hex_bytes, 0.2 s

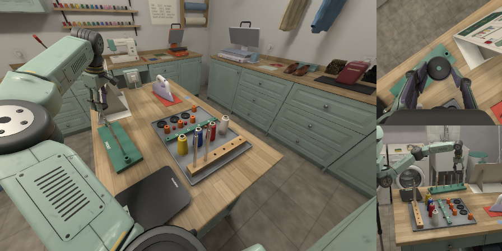R -401 290 507, -27 96 1, 3 0 100, 55. Base. Head -24 40. Camera 1357, 0 64 77, 100 0 0

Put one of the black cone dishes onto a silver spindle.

8507DF8418067F87F09E5800800800800800
